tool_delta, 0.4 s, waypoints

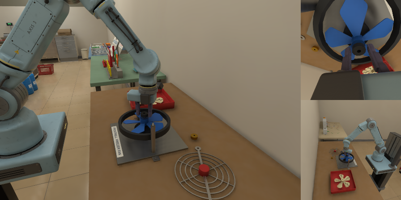R -12 320 579, 0 100 0, -95 0 30, 37. Base. Camera 429, -1 41 91, 100 2 0

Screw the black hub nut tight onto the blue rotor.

R485507500500500391500 B500500500
